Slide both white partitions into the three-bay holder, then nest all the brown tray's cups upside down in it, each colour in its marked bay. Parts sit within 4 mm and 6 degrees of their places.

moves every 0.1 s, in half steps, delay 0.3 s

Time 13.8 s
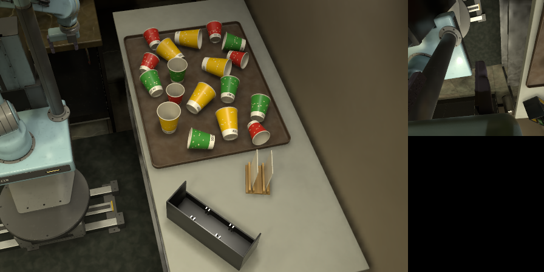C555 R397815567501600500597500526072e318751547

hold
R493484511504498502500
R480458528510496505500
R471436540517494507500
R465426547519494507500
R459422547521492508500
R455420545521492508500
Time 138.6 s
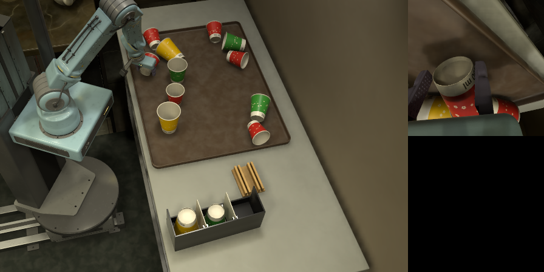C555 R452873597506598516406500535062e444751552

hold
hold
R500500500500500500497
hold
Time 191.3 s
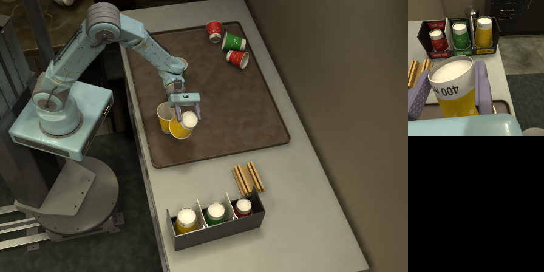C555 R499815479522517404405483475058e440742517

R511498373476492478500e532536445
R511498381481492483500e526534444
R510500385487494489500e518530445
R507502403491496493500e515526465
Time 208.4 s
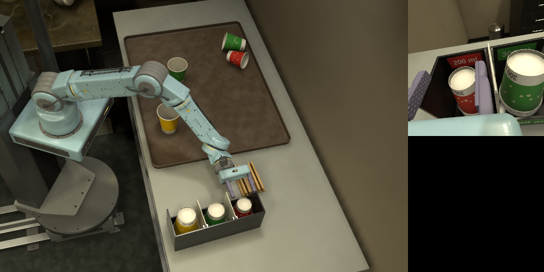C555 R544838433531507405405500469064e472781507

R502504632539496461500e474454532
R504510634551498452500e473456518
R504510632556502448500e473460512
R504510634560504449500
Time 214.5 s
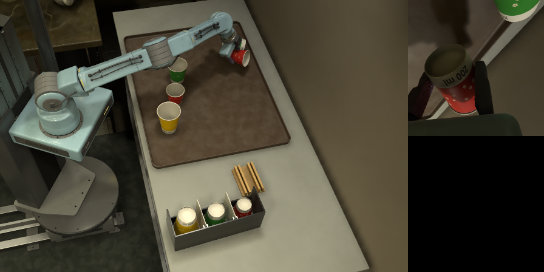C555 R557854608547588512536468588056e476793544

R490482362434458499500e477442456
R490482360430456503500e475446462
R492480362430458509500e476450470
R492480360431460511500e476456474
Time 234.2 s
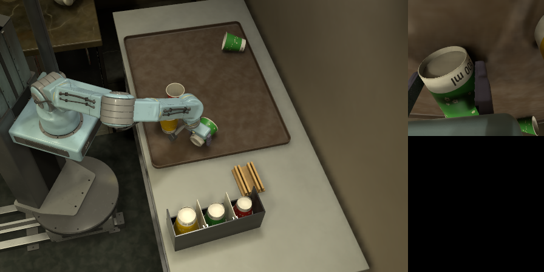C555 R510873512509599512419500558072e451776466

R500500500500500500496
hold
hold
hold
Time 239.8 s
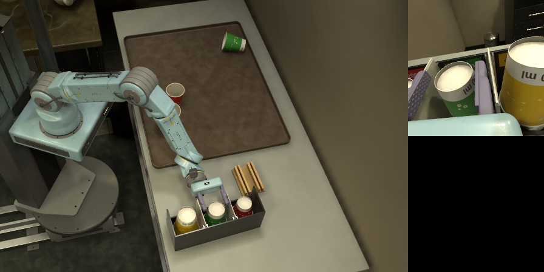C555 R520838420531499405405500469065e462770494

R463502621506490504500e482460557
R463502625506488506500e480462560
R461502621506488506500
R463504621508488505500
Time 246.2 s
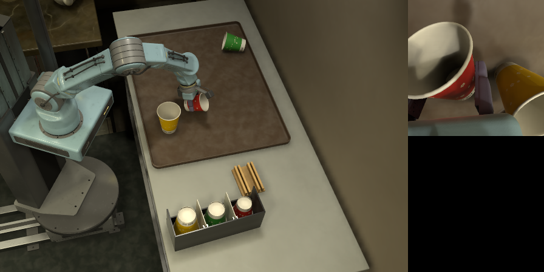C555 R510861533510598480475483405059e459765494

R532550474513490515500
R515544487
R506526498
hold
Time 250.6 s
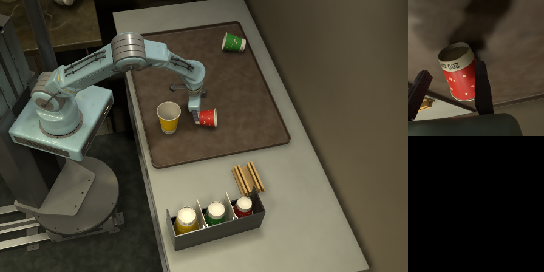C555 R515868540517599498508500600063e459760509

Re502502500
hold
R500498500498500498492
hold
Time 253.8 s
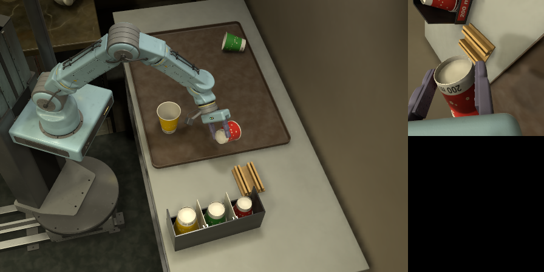C555 R532839481533560427426565520051e454754515

R525466410433482543500
R526466412435488543500
R525464408437494543500e540554501
R527466408445498540500
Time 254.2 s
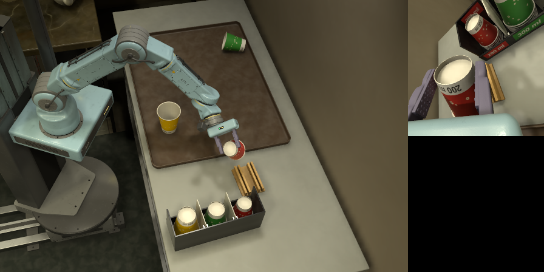C555 R537831462533529410410539480051e461761519

R522472418464500527500
R518480439481500513500
R509490465492500505500
hold
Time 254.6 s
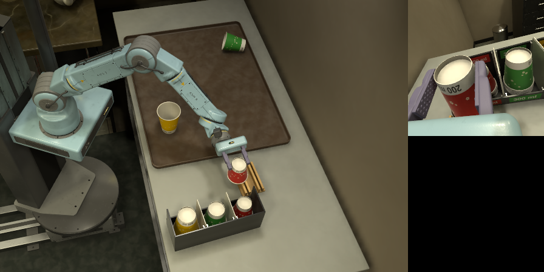C555 R542823442530502405405503470051e468772517

hold
hold
R508502471
R516508445502498500500
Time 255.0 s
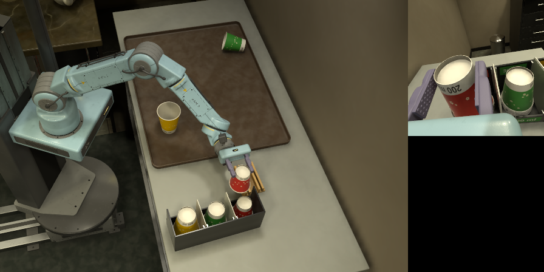C555 R543822438530499405405500470051e469774516

R519524434
R518538445502500500500
R512564467
R503578490
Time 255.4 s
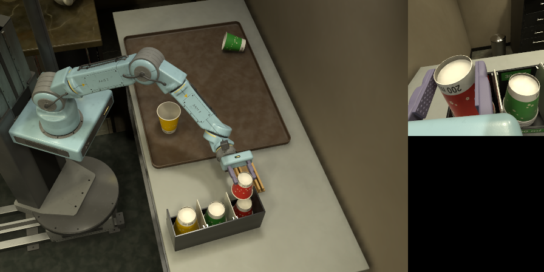C555 R546824429531500405405500469051e471778509

R500578502500498500500
R500570500e515544491
R498554500
R500538500
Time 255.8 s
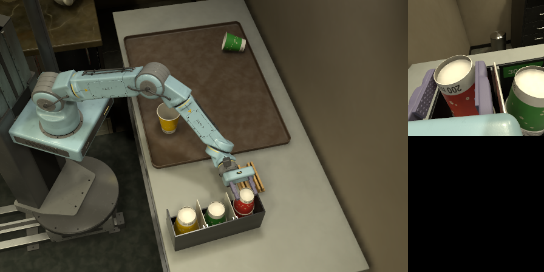C555 R548839425531501405405500469051e476789506

R500520502
hold
hold
hold
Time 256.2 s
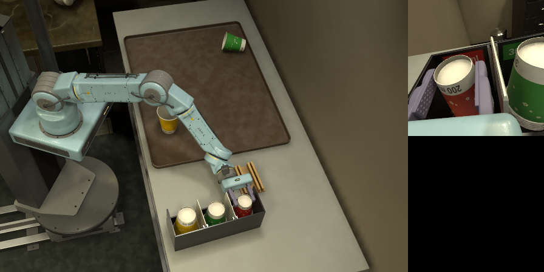C555 R548848424531500405405500469052e477795505

hold
hold
R500500500500500500507
hold
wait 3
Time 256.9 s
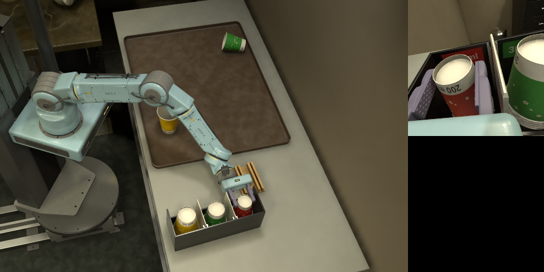C555 R548848425531501405405500469056e478796505

R498494500
R494486498
R492466505
R491448515
R466450533508506497500
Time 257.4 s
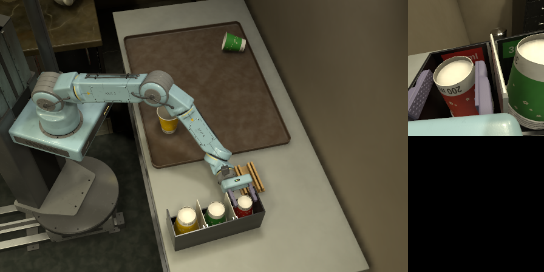C555 R547847425531501405405500469059e477794505

R429470545520516493513
R415492546533532486500
R423508538547546479500
R432518531554556476500e467456466
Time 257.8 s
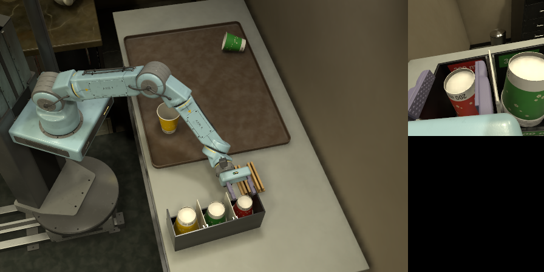C555 R541838429528504404404503472059e472780510

R438520529556560474500
R440520529554562474500
R442520530550564474500
R442520532548566474500
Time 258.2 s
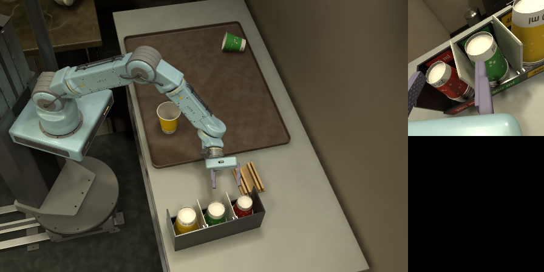C555 R525840437498535406403523510072e465770505

R444520534548568474500
R447518536544570477500
R447518538543572479500
R449518540541574483500
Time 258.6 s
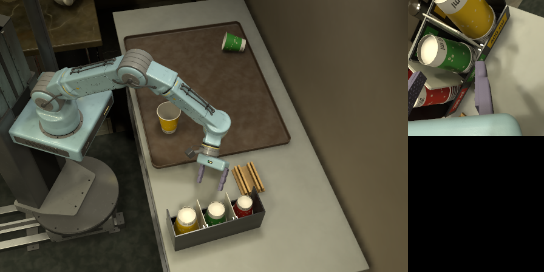C555 R513844444470569433426527561072e460766496

R451516542539576485500e466490440
R455518543537576487500
R457518547537578489500
R462518551536578493500
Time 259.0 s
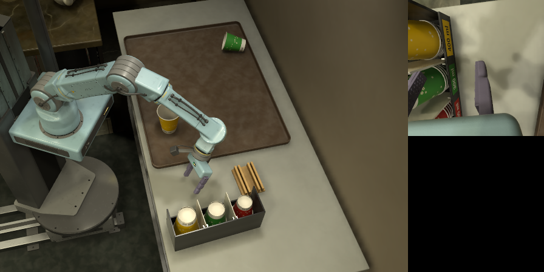C555 R501848453458588478472511595072e454763485

R466516553534580497500
R470516554532580500500
R474518556532580504500
R478518558533580508500
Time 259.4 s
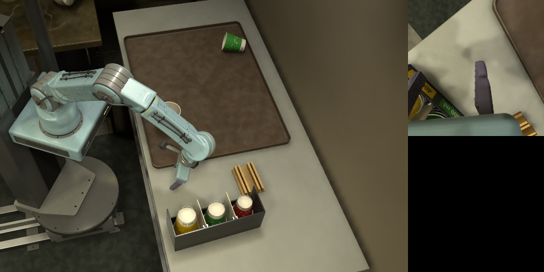C555 R492852463466591524528486595072e445761475

R482516557533578510500
R486516559533578514500
R490518559533576518500
R496520558534576522500
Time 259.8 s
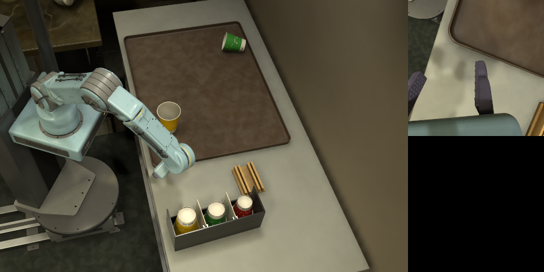C555 R487856476488580558575469558072e438758469

R498520558534574526500
R503522562534572528500
R505524568534570530500e494518474
R507526570528556526500e498524472
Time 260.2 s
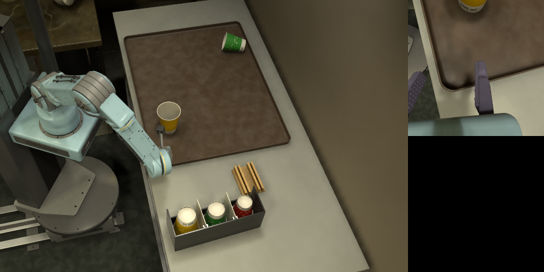C555 R485860489517564575597474500072e435759466

R507526566517534517500e511524485
R505518546507516508500
hold
hold
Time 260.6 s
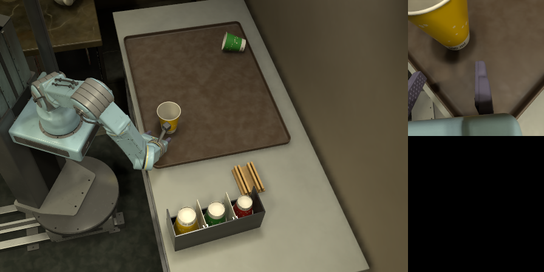C555 R487865504540552575589497454072e436763462

R500500500
hold
R509510513502500500500
R520524533502502500500
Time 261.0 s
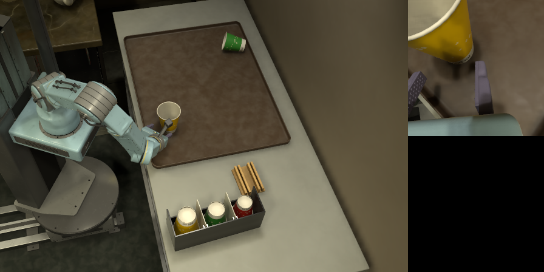C555 R487866508543552574587499450072e437764462

R525532544
R525532544
R519526539
R510518529
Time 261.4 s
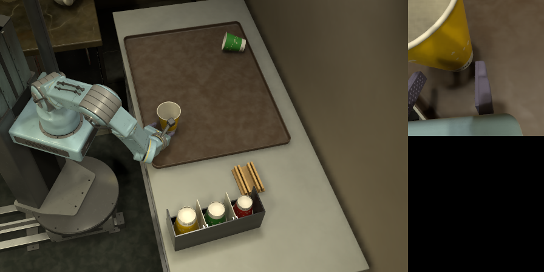C555 R491871514543551574586500450072e442768463

R501510516
R500504506
hold
R500500500500500502493
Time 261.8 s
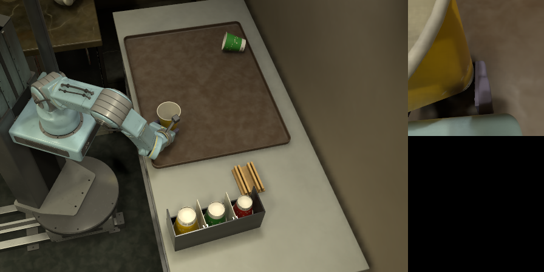C555 R493875520543551574586499450072e447773465

hold
R500500500500500500500
hold
hold
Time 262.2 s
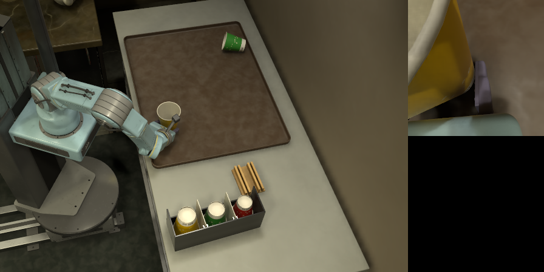C555 R493875520543552574586500450065e448773465

R500500500500500500497
hold
R500500500500500500497
hold
hold
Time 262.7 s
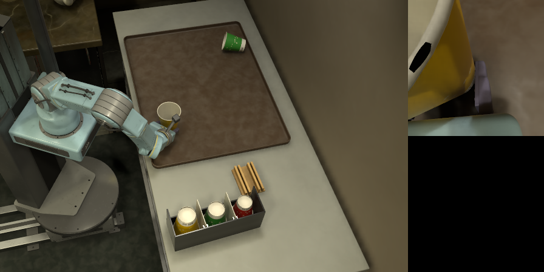C555 R493875520543552574586500450063e448773465

R500500500500500500496
R500500500500500500490
R500500500500500500510
hold
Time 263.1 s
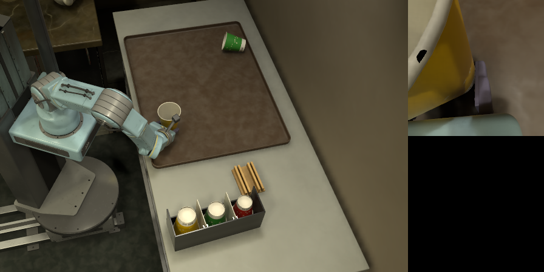C555 R493875520543552574586500450061e448773465

hold
R500500500500500500495
hold
hold
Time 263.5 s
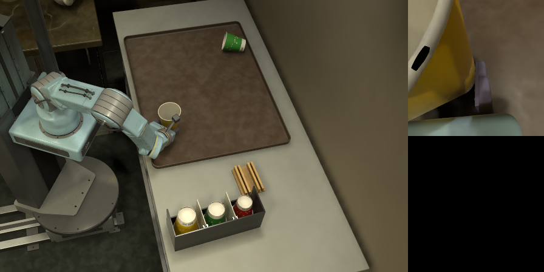C555 R493875520543552574586500450071e448773465

hold
R504468494
R505438488494498500500
R507444481470496500500
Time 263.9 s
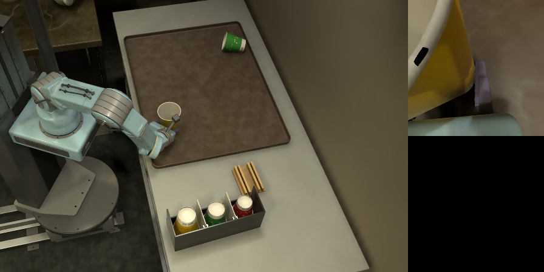C555 R493875520543552574586500450063e448773465

R510466477444492500500
R512482475430488503500
R510488471428484507500
R510492473438486509500
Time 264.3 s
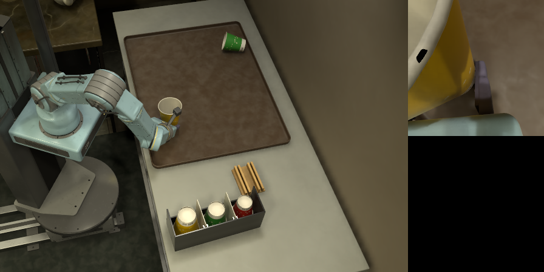C555 R495864516541566563588490454062e442756478

R508494475446486508500e501472590
R508496477451486510500e506482588
R508498477455488511500e513490595
R507500479459488513500e517498599
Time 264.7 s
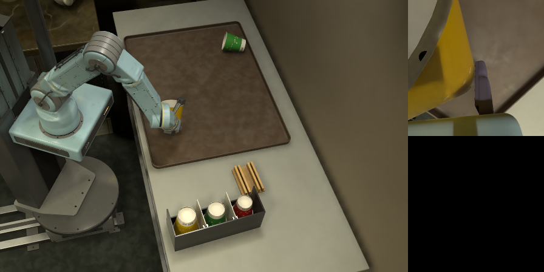C555 R497862511531590530593477472062e441745500

R507500479459486513500e517506597
R506500477457486515500e519514597
R506502475455484519500e523522599
R506502473454484523500e527534600
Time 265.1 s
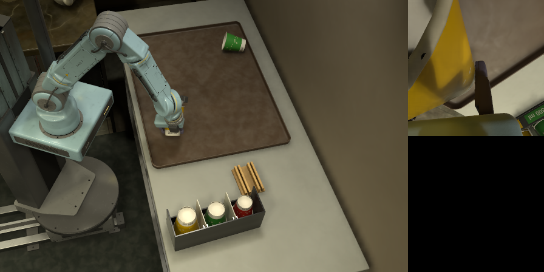C555 R498861506521598503597479489062e443744519

R512516469456486523500e539550591
R515534465461488521500
R512546471475492514500
R505546486
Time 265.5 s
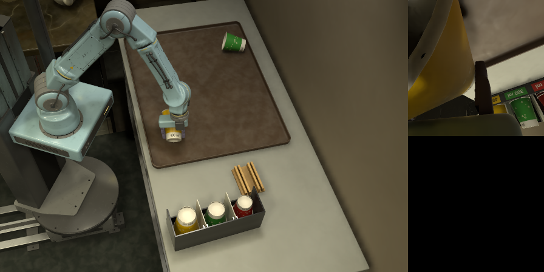C555 R500862501508596473600493505062e449751539

R502530494
hold
R500502502
hold
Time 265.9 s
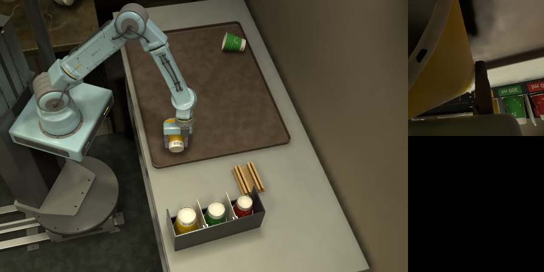C555 R502870496503593463600500509062e457760545

R500502500500500500510
hold
hold
hold
